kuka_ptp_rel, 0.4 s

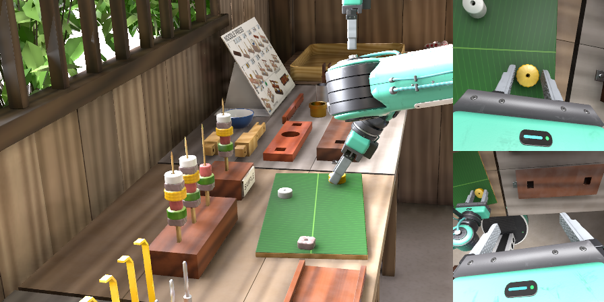R joints 104 73 -87 117 -78 103 -134, 471 -382 310, 0 0 -100, 0 -100 0, 110. L joints 80 -6 -109 94 48 -78 -76, 506 -170 30, 49 -6 -87, -12 -99 0, 47. Torso joints 599. Camera 476 1330 608, 18 -93 -32, -98 -17 -6

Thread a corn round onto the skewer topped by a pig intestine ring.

L: PTP_REL {A1 -0.01, A2 0.01, A3 0.05, A4 -0.06, A5 0.14, A6 -0.17, A7 0.08}
L: GRIP(41.4)
